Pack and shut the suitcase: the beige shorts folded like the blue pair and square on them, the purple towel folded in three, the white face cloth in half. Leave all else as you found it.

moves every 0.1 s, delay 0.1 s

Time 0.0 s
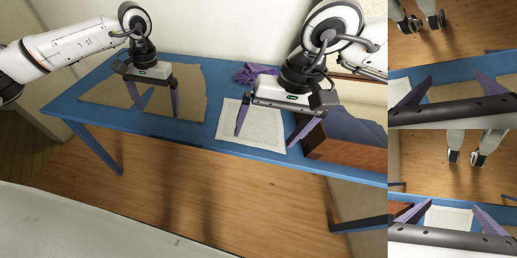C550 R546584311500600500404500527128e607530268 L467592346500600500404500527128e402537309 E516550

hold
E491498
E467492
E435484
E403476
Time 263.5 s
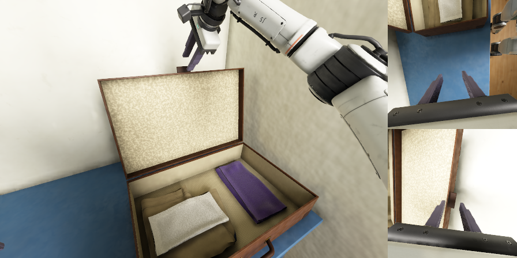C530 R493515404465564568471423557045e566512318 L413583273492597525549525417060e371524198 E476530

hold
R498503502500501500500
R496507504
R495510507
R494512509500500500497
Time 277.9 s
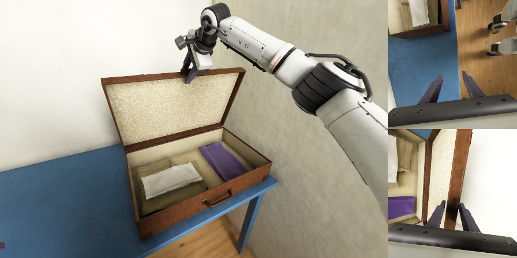C530 R490530413466565568471424558043e562519321 L413584273492597525549525417060e371524199 E476530

hold
R502501496
R504503491501500500500
R507504488
R508505486
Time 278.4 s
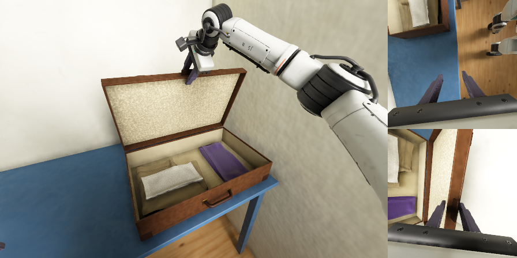C530 R492531410466564569471423557043e567520321 L413584273492597525549525417060e371524199 E476530

R507506484500499501500
R507506484
R508506485
R508506485
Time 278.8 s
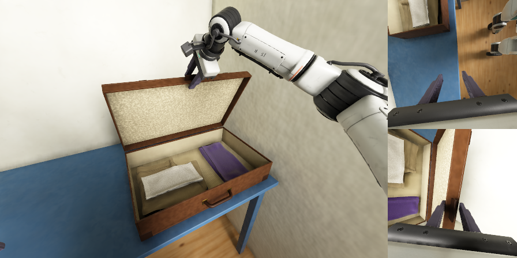C530 R495533403465563569472423557043e576522319 L413584273492597525549525417060e371524199 E476530

R508507484
R508507484
R507508485
R507508485
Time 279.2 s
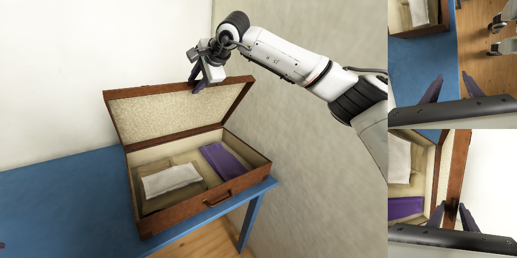C530 R499537396465563569472423557043e583525318 L413584273492597525549525417060e371524199 E476530

R507508485
R507508486
R507508486
R507509486
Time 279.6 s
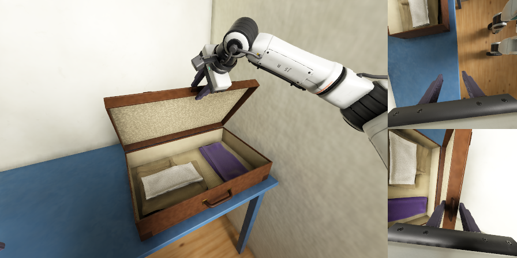C530 R502541390465563569472423557043e589527316 L413584273492597525549525417060e371524199 E476530

R507510486
R507510486
R507511486
R507511486499500499500
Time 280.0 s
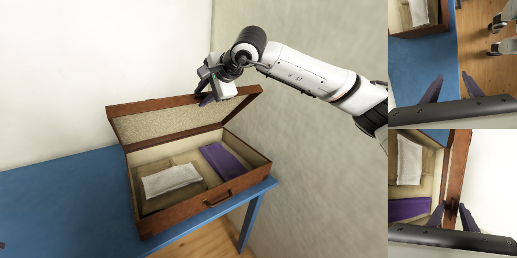C530 R505545383465563569472423557043e595529313 L413584273492597525549525417060e371524199 E476530

R506511487
R506511488499500500500
R506512488499500500500
R506513488499500500503
